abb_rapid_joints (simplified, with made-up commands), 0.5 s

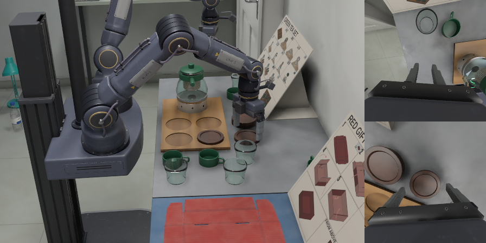R joints -8 46 5 83 -28 58 -2, 539 -128 36, 0 0 -100, 50 -87 0, 108. L joints 5 19 -2 91 -20 68 -15, 463 319 152, 0 0 -100, -26 -97 0, 34. Torso joints 442. Base. Camera 264 -1587 871, 3 88 -48, 100 -6 -3
T_ROB_R: MoveAbsJ [-7.7,46.0,5.1,83.0,-27.6,58.1,-2.5], v10, fine, tool0;
T_ROB_R: g_MoveTo 108.2;
T_ROB_L: MoveAbsJ [4.9,18.9,-2.5,91.1,-20.4,68.5,-15.1], v10, fine, tool0;
T_ROB_L: g_MoveTo 33.7;
Set_torso [441.5];
Set_base [0.0,0.0,0.0];

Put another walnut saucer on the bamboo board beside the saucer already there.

T_ROB_R: MoveAbsJ [-7.5,47.9,4.3,83.6,-28.4,55.7,-1.7], v40, fine, tool0;
Set_base [0.1,-0.1,0.0];
